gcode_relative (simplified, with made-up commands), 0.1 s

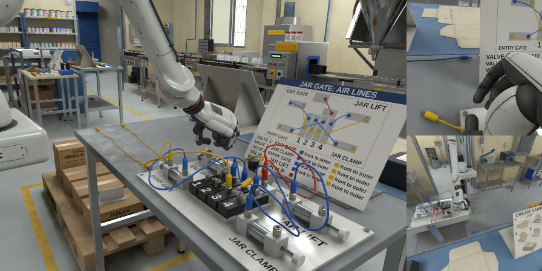R 676 -128 57, 26 38 -89, 84 -54 1, 11, tips 24 43 155, 25 90 156, 9 62 106, -14 57 94, -30 55 84. Base. Camera -2 -849 390, 63 72 -29, 76 -65 2

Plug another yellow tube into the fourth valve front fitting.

G91 G1 X6.6 Y15.3 Z-8.8 A0.0 B0.0 C-1.0 S10.8
